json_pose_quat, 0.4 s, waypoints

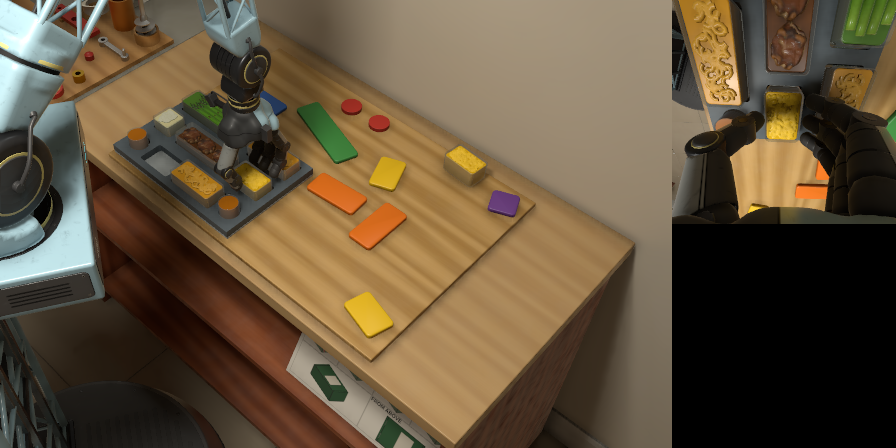R 461 298 74, 0 0 -100, 86 51 0, 52, tips 0 -39 176, 30 36 178, 0 36 178, -30 36 178. Base. Camera 280 -861 1243, 20 63 -75, 96 -28 2
{"arm": {"position": [0.461, 0.298, 0.074], "rotation": [0.002, 0.493, 0.870, -0.001], "gripper": 0.052, "thumb": [0.000, -0.039, 0.176], "index": [0.030, 0.036, 0.178], "middle": [0.000, 0.036, 0.178], "ring": [-0.030, 0.036, 0.178]}, "base": [0.000, 0.000, 0.000]}

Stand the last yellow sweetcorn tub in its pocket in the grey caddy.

{"arm": {"position": [0.506, 0.290, 0.120], "rotation": [0.002, 0.497, 0.868, -0.001], "gripper": 0.059, "thumb": [0.000, -0.043, 0.176], "index": [0.030, 0.040, 0.178], "middle": [0.000, 0.040, 0.178], "ring": [-0.030, 0.040, 0.178]}}
